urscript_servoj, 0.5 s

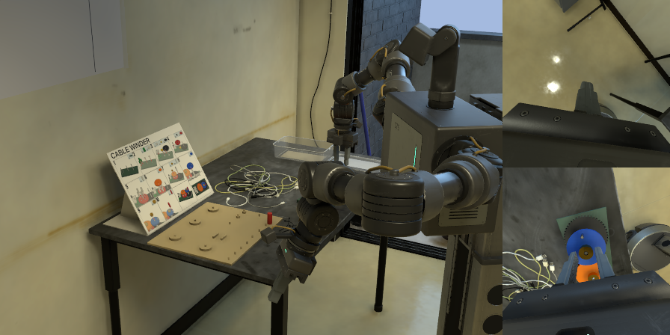R joints 49 117 -94 91 -48 17 23, 83 -765 122, 0 0 -100, -71 70 0, 32. L joints 104 47 -105 129 -76 -20 -9, 507 290 202, 42 0 -91, 0 -100 0, 0. Torso joints 712. Base. Camera 699 1454 925, -11 -93 -34, -99 12 0
servoj([0.8499, 2.0501, -1.6368, 1.5803, -0.8440, 0.2996, 0.4096]) # right
rq_move(180) # right
servoj([1.8096, 0.8137, -1.8368, 2.2475, -1.3339, -0.3578, -0.1609]) # left
rq_move(255) # left
set_torso([0.712])
set_base([0.000, 0.000, 0.0000])

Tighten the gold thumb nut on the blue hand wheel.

servoj([0.6369, 2.0516, -1.6065, 1.6070, -0.6519, 0.3480, -0.6000]) # right
servoj([1.8094, 0.8138, -1.8366, 2.2466, -1.3334, -0.3574, -0.1621]) # left
set_base([0.000, 0.000, -0.0002])
